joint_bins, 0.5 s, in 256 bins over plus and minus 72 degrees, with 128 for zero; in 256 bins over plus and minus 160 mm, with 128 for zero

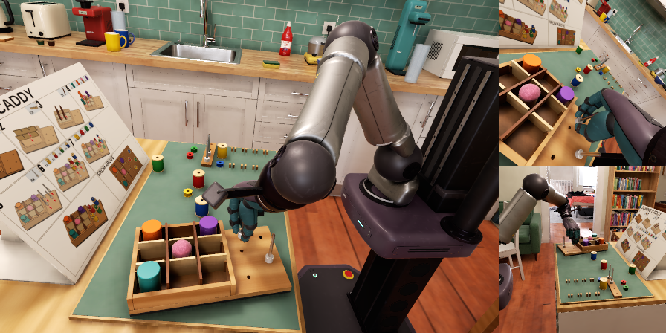R joints -9 40 51 81 -58 102 138, 487 226 923, 1 -3 -100, 28 -96 3, 6, tips 15 35 125, 24 57 125, 6 56 126, -10 43 56, -22 42 51. Torso joints 545. Base. Camera 551 626 1310, -13 -84 -52, -99 10 10

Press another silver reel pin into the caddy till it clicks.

124 127 122 128 131 126 129 0 128 127 129 128 128 128 128 128 128 128 128 128 128 128 128 128 128 128 128
